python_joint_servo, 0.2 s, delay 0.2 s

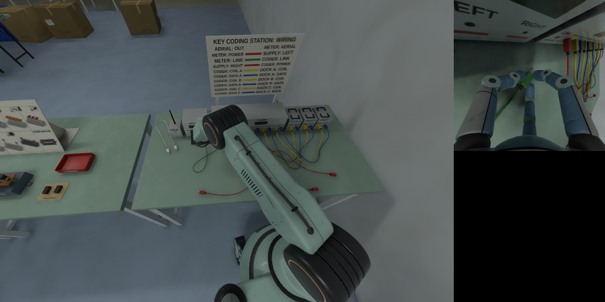R joints -24 68 74 115 -58 21, 601 71 19, 30 -69 -66, -68 -64 36, 17, tips 0 -16 147, 14 8 147, -15 9 147. Torso joints 307. Base. Head -11 56. Camera 39 196 767, 54 -11 -83, -19 -98 0
arm.servo_j([-0.412, 1.179, 1.284, 2.003, -1.017, 0.359])
arm.gripper.move(0.017)
arm.move_thumb(0.000, -0.016, 0.147)
arm.move_index(0.014, 0.008, 0.147)
arm.move_middle(-0.015, 0.009, 0.147)
torso.move(0.307)
base.move(0.000, 0.000, 0.000)
head.move(-0.196, 0.983)

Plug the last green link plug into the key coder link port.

arm.servo_j([-0.411, 1.182, 1.283, 2.003, -1.016, 0.355])
arm.gripper.move(0.000)
arm.move_thumb(0.000, -0.002, 0.139)
arm.move_index(-0.006, -0.003, 0.135)
arm.move_middle(0.005, -0.004, 0.134)
